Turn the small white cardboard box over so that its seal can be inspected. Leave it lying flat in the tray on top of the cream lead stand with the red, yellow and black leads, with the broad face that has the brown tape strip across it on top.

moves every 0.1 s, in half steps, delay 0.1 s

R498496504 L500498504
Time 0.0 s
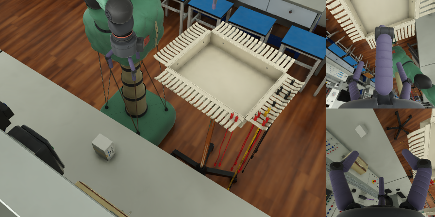C556 R466697420500600500557500582102e415613489 L536674486500600500443500418102e510614570

R496504503 L502498510500498500500
R491516500 L507498517500496500500
R478540494500494500500 L517496533500492500500
R464568487500486500500 L528496551500488500500
R450596480500474500500 L540496570500482500500
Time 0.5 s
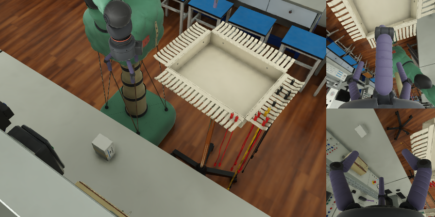C556 R463703419500600500554500584102e415614488 L539674490500600500447500415102e511613573

R437614474498462499500 L549496583500478500500
R430624471498454499500 L556496591500476500500
R424628468498448499500 L559496595500476500500
R424628468497448501500 L555496593500476500500
R423628465497446501500 L551498587500476500500
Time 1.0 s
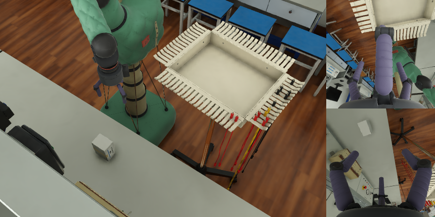C556 R449729412501600501525499597102e416620478 L550674508500600500462500408102e513610588

R425628466497446501500 L545498577500480500500
R425630466497446501500 L538498565501482498500
R428632470497448501500 L528496549501488498500
R432634472497448501500 L519496534501492498500
R436636471497448501500 L510496520500496500500
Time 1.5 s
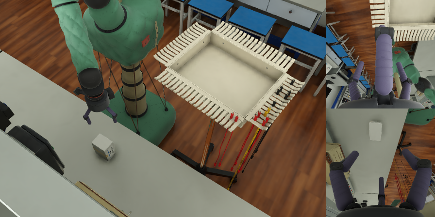C556 R433758405500600501486499599102e415634463 L558674520500600500473500404102e513609596

R441640474497448501500
R449638478497458501500
R459634483497470501500 L500498504
R470620488497484501500
R481602493
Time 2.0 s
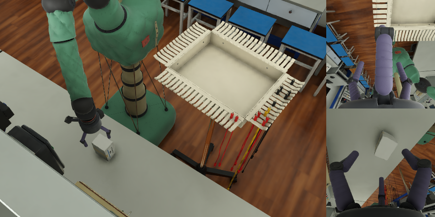C556 R423787399500600501459500591102e412654449 L559674521500600500474500403102e513609597

R490576497
R496550500
R499526502
hold
R499500502500500500500
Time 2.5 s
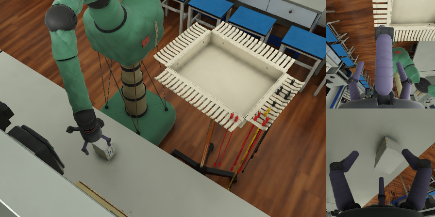C556 R422799399500600500458500591102e412663445 L559674521500600500474500403102e513609597

R499496502
hold
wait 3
R500494504 L499496506
R500492504 L498494508
hold
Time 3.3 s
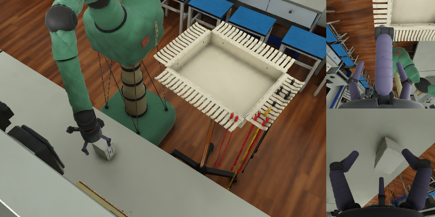C556 R422799399500600500458500591102e412663445 L559674522500600500474500403102e513609597

L499496506
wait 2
R499502502
R502508501500498500500
R503518499
R504524497
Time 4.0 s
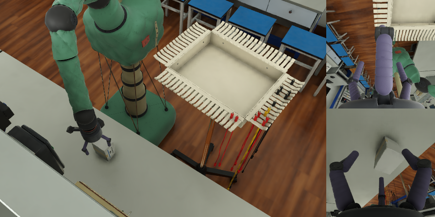C556 R422799399500600500458500591102e412665444 L559674522500600500474500403102e513609597

R503530499498498499500
R502532501
R501532503
R499528502
R499522502
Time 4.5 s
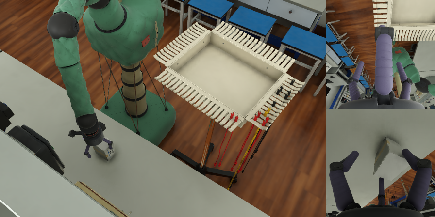C556 R423807398500600500457500590102e412671442 L559674522500600500474500403102e513609597

R498514504
R499506502
hold
hold
R501496503500500500487
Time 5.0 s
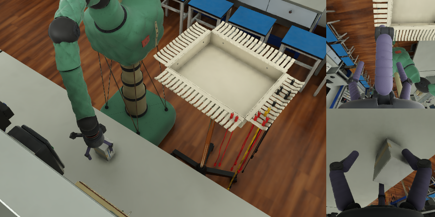C556 R423810398500600500457500590102e412673442 L559674522500600500474500403102e513609597

hold
hold
hold
hold
hold
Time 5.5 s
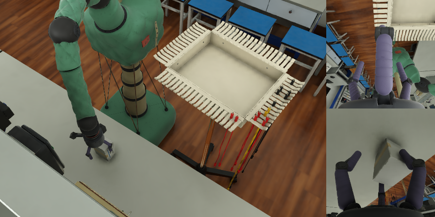C556 R423809398501600500457500590093e413673442 L559674522500600500474500403102e513609597

R498498504500500500495
hold
hold
R499484502
R501466503
R504430502
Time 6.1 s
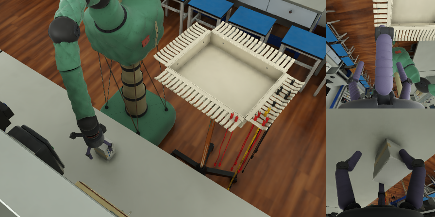C556 R423809399501600500457500590092e412671442 L559674522500600500474500403102e513609597

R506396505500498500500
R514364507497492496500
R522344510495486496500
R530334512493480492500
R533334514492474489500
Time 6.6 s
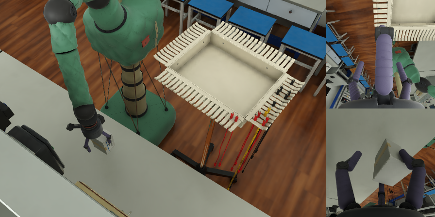C556 R425785399502600497452503588092e412649452 L559674522500600500474500403102e513609597

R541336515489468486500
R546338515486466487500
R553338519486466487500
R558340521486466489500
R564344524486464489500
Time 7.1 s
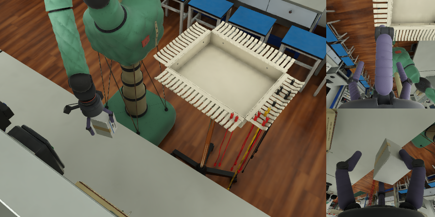C556 R434751402512599489435516574088e412626471 L559674522500600500474500403102e513609597

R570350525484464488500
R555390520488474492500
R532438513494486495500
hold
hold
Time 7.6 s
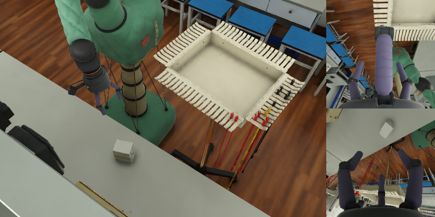C556 R445728406519597484423525559088e411617483 L559674522500600500474500403102e513609597

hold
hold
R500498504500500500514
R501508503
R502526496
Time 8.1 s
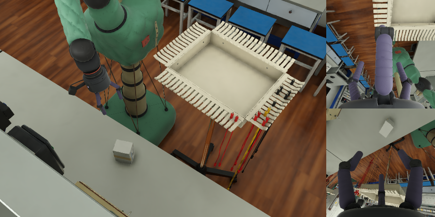C556 R445728405520597484423526559088e411617483 L559674522500600500474500403102e513609597

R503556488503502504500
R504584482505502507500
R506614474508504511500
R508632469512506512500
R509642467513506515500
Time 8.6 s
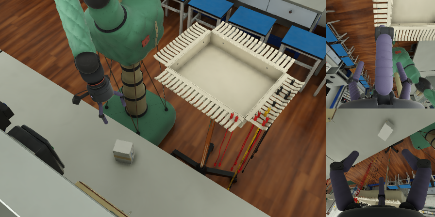C556 R446744401516598488423520561102e415628468 L559674522500600500474500403102e513609597

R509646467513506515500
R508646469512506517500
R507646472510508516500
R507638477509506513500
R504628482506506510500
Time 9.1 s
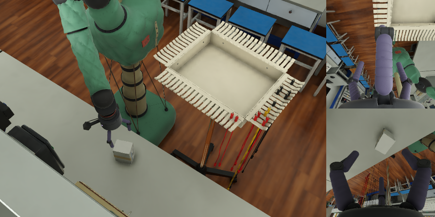C556 R448776394504600498425505566102e424652448 L559674522500600500474500403102e513609597

R503608488504502506500
R501588494500502504500
R501560498
R500538500
R500518500
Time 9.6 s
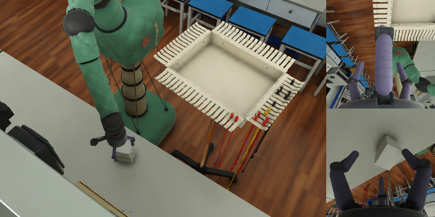C556 R449797392500600501426499567102e427667442 L559674522500600500474500403102e513609597

hold
hold
hold
R499502502
R499508502
R499518502500502500500
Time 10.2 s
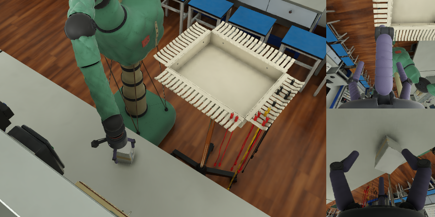C556 R449799391500600500426500567102e427669441 L559674522500600500474500403102e513609597

R499524502500506500500
R499530502
R498530504
R500530504
R499528502
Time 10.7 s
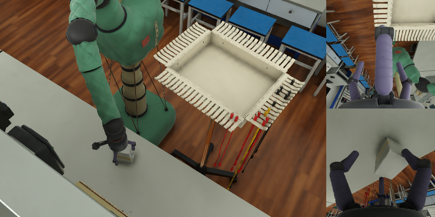C556 R449805391500600500428500569102e428675440 L559674522500600500474500403102e513609597

R501522503
R498514504
R499504502
hold
hold
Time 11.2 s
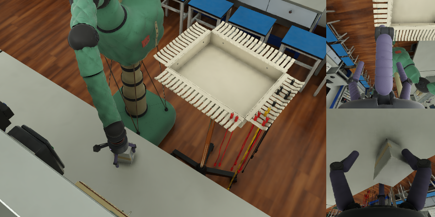C556 R449810391500600500428500569102e428678439 L559674522500600500474500403102e513609597

R501496503500500500487
hold
hold
hold
hold
hold
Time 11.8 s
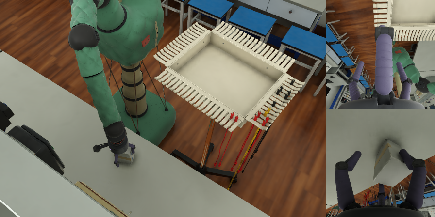C556 R449810391500600500428500569092e428678439 L559674522500600500474500403102e513609597

hold
R499498502498500499495
hold
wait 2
R499484502
R501466503
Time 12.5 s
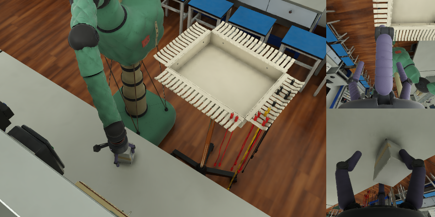C556 R449810391500600500428500569092e428678439 L559674522500600500474500403102e513609597

R503430504
R506398505500498500500
R512366508499494497500
R517348510496490494500
R523336513493484492500
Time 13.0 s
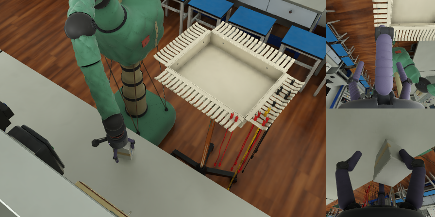C556 R450792392501600499426502568092e427660444 L559674522500600500474500403102e513609597

R526334515492480489500
R530334517490476489500
R536336517488474488500
R541338520486474487500
R547340523486474487500
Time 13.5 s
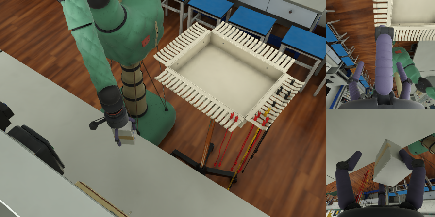C556 R457758394509599491417512555092e423636460 L559674522500600500474500403102e513609597

R550340524486474487500
R553342528486474489500
R559344530484474488500
R566346534484474488500
R573352537483474490500
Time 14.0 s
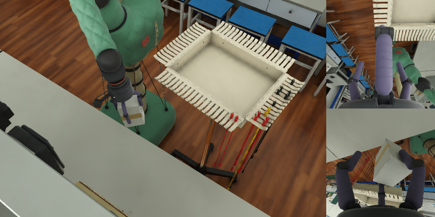C556 R468726399520596483410525536092e418620477 L559674522500600500474500403102e513609597

R579354538483474490500
R586362542482474491500
R592366544480474490500
R600374550480476490500
R609384555480476490500
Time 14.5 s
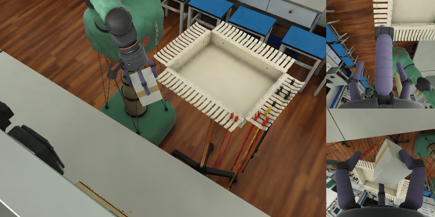C556 R485697408530592475407534515092e415612490 L559674522500600500474500403102e513609597

R618396559480476490500
R627410563478476491500
R634430567478476491500
R640450569477476493500
R644474569477476493500
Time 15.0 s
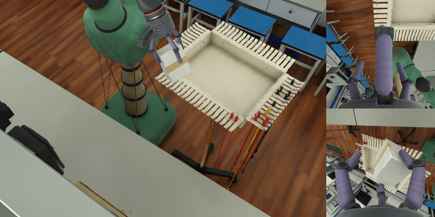C556 R511678420540585466409540493092e418611492 L559674522500600500474500403102e513609597

R646494570477478493500
R645518568477478493500
R641540566477478493500
R635564561474478494500
R627582554474480494500
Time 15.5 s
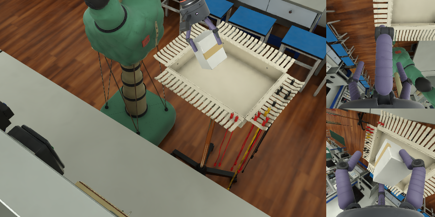C556 R542680434549577460413540472092e435614490 L559674522500600500474500403102e513609597

R614600548476482495500
R603612541480484495500
R585620530484488497500
R568620520490492497500
R547608509
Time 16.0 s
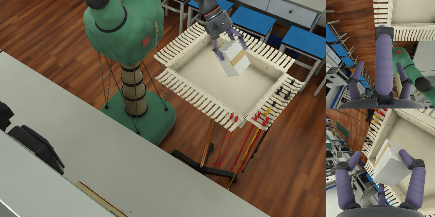C556 R566703443556569454418537456092e455625488 L559674522500600500474500403102e513609597

R530590503496498498500
R514564498
R504542497
R500520496
R496508498
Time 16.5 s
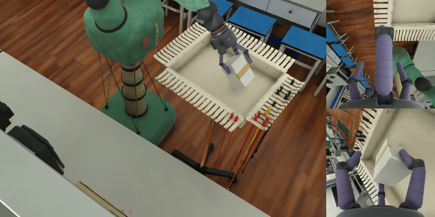C556 R572719443557568454419536454092e462634486 L559674522500600500474500403102e512609597

hold
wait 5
R497496501
R496496500
hold
hold
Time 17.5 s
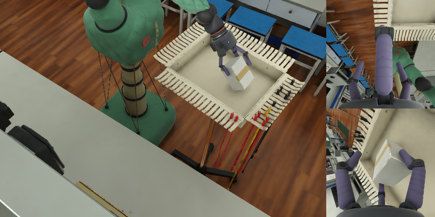C556 R571720443557568454419536454092e462634486 L559674522500600500474500403102e513609597

hold
R496506503
R496514505
R489524510
R479528516
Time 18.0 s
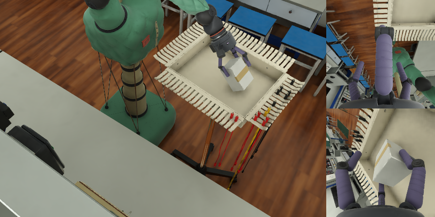C556 R571722443557568454419536454092e462635486 L559674522500600500474500403102e513609597

R471528524502500501500
R465528527504500502500
R464528529503500504500
R466532528505500504500
R470534525
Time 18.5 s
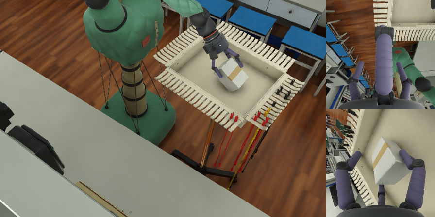C556 R564729448556569455419536455092e459636488 L559674522500600500474500403102e513609597

R474534523503500504500
R478534518502500505500
R482528514
R487518509503500504500
R490512506
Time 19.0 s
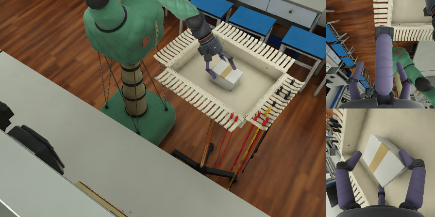C556 R560736452554572456418535455092e459638489 L559674522500600500474500403102e513609597

hold
R496500503
hold
hold
R497500501500500500510
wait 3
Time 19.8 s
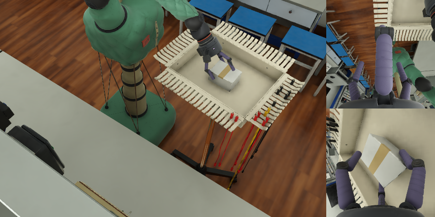C556 R560737452554572457417535456098e459638488 L559674522500600500474500403102e513609597

hold
R499496502
R496492505
R492486507
R482472514
R474456521
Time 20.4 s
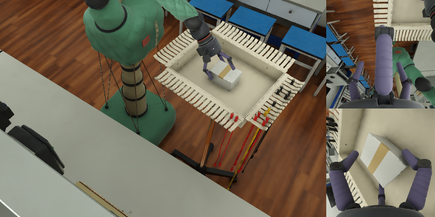C556 R559736452554572456418535456102e457637489 L559674522500600500474500403102e513609597

R464436529
R458412536
R455396538
R455384538
R457386535
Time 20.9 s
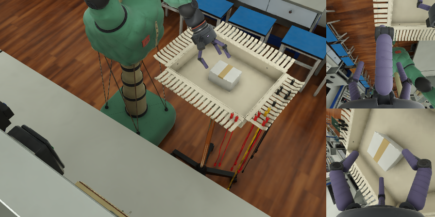C556 R552720459554572456418535455102e445625493 L559674522500600500474500403102e513609597

R464392529
R474410523
R481434515
R489458510
hold
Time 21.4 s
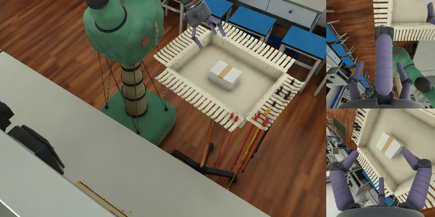C556 R545701464554572456418535456102e434617497 L559674522500600500474500403102e513609597

hold
hold
hold
hold
hold
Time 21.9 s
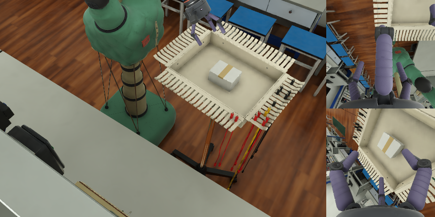C556 R545699464554572456418535456102e434617497 L559674522500600500474500403102e513609597

hold
hold
hold
hold
hold
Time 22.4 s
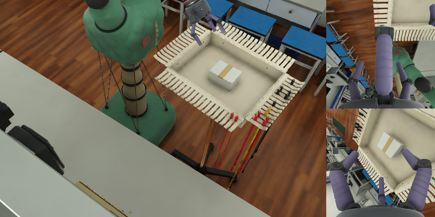C556 R545700464554572456418535456102e434617497 L559674522500600500474500403102e513609597

done
